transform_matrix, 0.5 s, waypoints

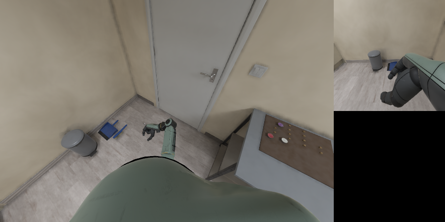R 541 -2 768, -25 59 -77, 92 39 0, 26, tips 19 25 149, 19 88 150, 8 53 89, -13 48 80. Base. Head -20 52. Camera 101 -26 1635, 58 -21 -79, -34 -94 0
matrix: -0.301 0.919 -0.255 0.541 0.705 0.394 0.590 -0.002 0.642 -0.002 -0.766 0.768; gripper: 0.026; thumb: 0.019 0.025 0.149; index: 0.019 0.088 0.150; middle: 0.008 0.053 0.089; ring: -0.013 0.048 0.080
base: 0.000 0.000 0.000
head: -0.350 0.906

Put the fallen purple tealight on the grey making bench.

matrix: -0.301 0.919 -0.254 0.541 0.705 0.394 0.590 -0.002 0.642 -0.002 -0.766 0.768; thumb: 0.019 0.024 0.149
base: 0.149 0.000 0.001
head: -0.348 0.907
